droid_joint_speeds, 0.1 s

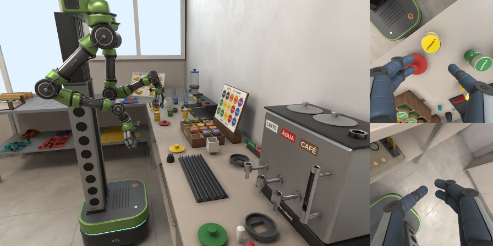R joints -4 -56 130 -3 -49 115, 174 -304 822, 14 -61 -78, -50 -72 48, 12, tips 0 -15 146, 12 14 147, -12 14 147. L joints -12 -13 129 -35 -95 -125, 395 217 920, 0 -1 -100, 61 79 -1, 61, tips 0 40 145, 12 -39 147, -12 -39 147. Torso joints 659. Base. Camera 202 -1442 1358, 22 92 -34, 97 -23 0

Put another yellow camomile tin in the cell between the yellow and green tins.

[0.01, 0.00, 0.00, 0.00, 0.00, -0.01, 0.91, 0.000, 0.000, 0.000, 0.000, 0.000, 0.000, 0.000, 0.000, 0.000, 0.05, -0.15, -0.12, 0.02, 0.25, 0.12, 0.51, 0.000, 0.000, 0.000, 0.000, 0.000, 0.000, 0.000, 0.000, 0.000, 0.000, 0.000, 0.000, 0.00]
